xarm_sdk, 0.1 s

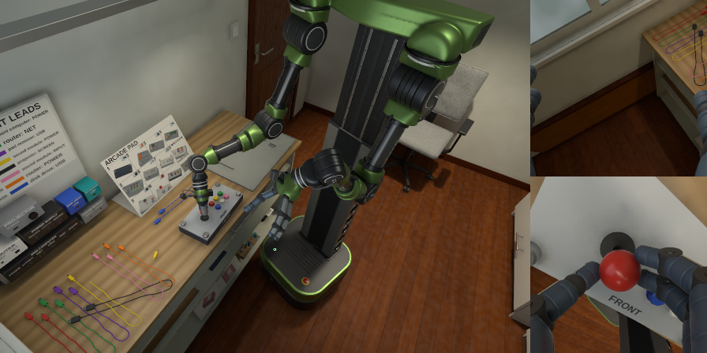R 556 -229 94, -2 -1 -100, -43 -90 2, 26, tips 0 -22 145, 12 21 146, -12 21 147. L 596 165 492, 85 5 -53, -16 -93 -34, 126, tips 0 75 145, 12 -75 147, -12 -74 146. Base. Camera 955 525 1184, -49 -49 -72, -75 65 7
right.set_servo_cartesian([555.8, -229.0, 93.6, 178.7, 0.9, -25.5])
right.set_gripper_position(178)
right.move_thumb(0.0, -22.4, 145.1)
right.move_index(11.5, 21.1, 146.1)
right.move_middle(-11.5, 21.0, 146.9)
left.set_servo_cartesian([596.3, 165.2, 492.1, -147.1, -51.3, -36.4])
left.set_gripper_position(850)
left.move_thumb(0.0, 75.1, 145.3)
left.move_index(11.5, -74.5, 146.6)
left.move_middle(-11.5, -74.3, 146.1)
base.move(0.0, 0.0, 0.0)

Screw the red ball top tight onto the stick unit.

right.set_servo_cartesian([557.6, -228.6, 93.9, 180.0, -0.1, -56.7])
right.set_gripper_position(78)
right.move_thumb(0.0, -13.6, 142.7)
right.move_index(11.5, 15.1, 144.5)
right.move_middle(-11.5, 13.7, 144.9)
left.set_servo_cartesian([596.5, 165.4, 492.0, -147.2, -51.2, -36.3])
left.move_thumb(0.0, 74.5, 145.2)
left.move_index(11.5, -74.4, 146.7)
left.move_middle(-11.5, -74.3, 146.2)
base.move(-0.1, 0.0, 0.0)
